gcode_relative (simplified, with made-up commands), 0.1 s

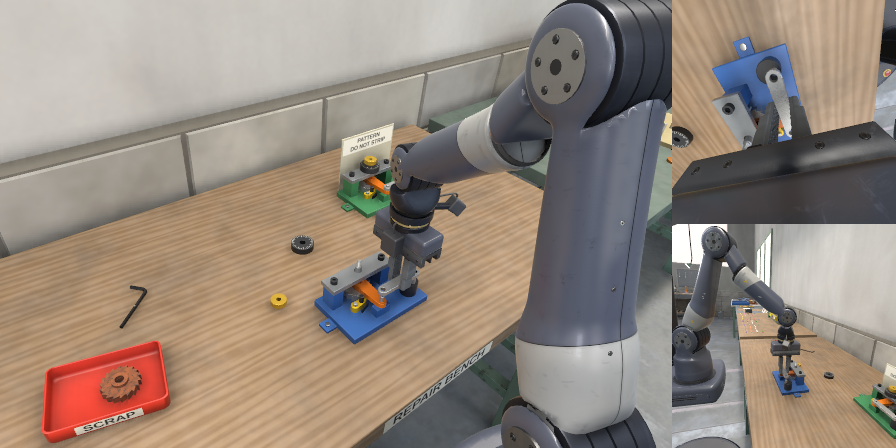R 422 -117 75, -1 0 -100, -100 -4 1, 17. Base. Camera 14 365 641, 63 -51 -59, -60 -80 5

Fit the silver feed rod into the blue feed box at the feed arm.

G91 G1 X0.1 Y-0.4 Z-2.6 A0.0 B0.0 C0.0 S0.0
